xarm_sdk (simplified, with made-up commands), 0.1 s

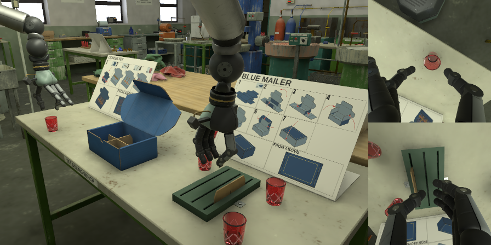R 490 -399 891, 0 10 -99, 1 99 10, 15, tips 0 -17 145, 23 16 147, 0 15 147, -23 15 147. L 375 390 889, 1 -10 -100, -41 91 -9, 60, tips 0 40 145, 23 -103 129, 0 -38 146, -23 -97 134. Base. Camera -22 -822 1220, 65 68 -33, 72 -69 -1
right.set_servo_cartesian([490.4, -399.1, 891.3, 174.1, 0.1, 179.5])
right.set_gripper_position(102)
right.move_thumb(0.0, -17.4, 145.1)
right.move_index(23.0, 15.5, 147.0)
right.move_middle(0.0, 15.4, 146.9)
right.move_ring(-23.0, 15.2, 146.8)
left.set_servo_cartesian([374.6, 390.4, 888.6, -174.8, -1.9, -156.1])
left.set_gripper_position(404)
left.move_thumb(0.0, 39.8, 144.8)
left.move_index(23.0, -103.0, 128.7)
left.move_middle(0.0, -37.9, 146.4)
left.move_ring(-23.0, -97.4, 133.7)
base.move(0.0, 0.0, 0.0)

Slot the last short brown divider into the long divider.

right.set_servo_cartesian([494.0, -434.2, 883.0, 174.3, 0.2, 179.5])
right.set_gripper_position(103)
right.move_thumb(0.0, -17.8, 145.1)
right.move_index(23.0, 14.9, 146.9)
right.move_middle(0.0, 15.2, 146.9)
right.move_ring(-23.0, 15.0, 146.8)
left.set_servo_cartesian([374.5, 390.2, 888.5, -174.7, -1.9, -156.1])
left.set_gripper_position(406)
left.move_thumb(0.0, 39.6, 144.8)
left.move_index(23.0, -103.2, 129.1)
left.move_middle(0.0, -38.4, 146.6)
left.move_ring(-23.0, -102.0, 129.1)
